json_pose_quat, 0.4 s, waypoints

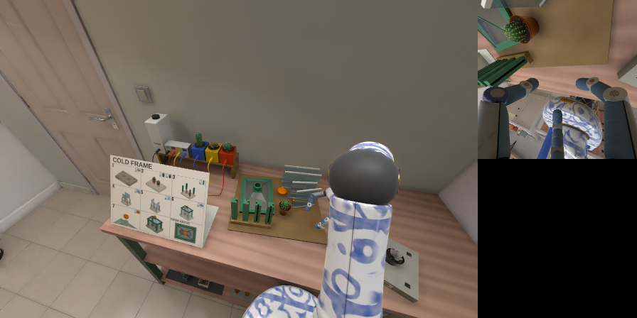R 441 -17 143, -26 42 -87, -64 -75 -17, 67, tips 0 -42 146, 36 21 147, -36 21 147. Base. Camera 23 172 722, 74 19 -64, 25 -97 0
{"arm": {"position": [0.441, -0.017, 0.143], "rotation": [0.163, -0.913, 0.316, 0.200], "gripper": 0.067, "thumb": [0.000, -0.042, 0.146], "index": [0.036, 0.021, 0.147], "middle": [-0.036, 0.021, 0.147]}, "base": [0.000, 0.000, 0.000]}

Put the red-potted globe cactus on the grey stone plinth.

{"arm": {"position": [0.481, 0.032, 0.166], "rotation": [0.126, -0.979, 0.126, 0.100], "gripper": 0.068, "thumb": [0.000, -0.042, 0.147]}}
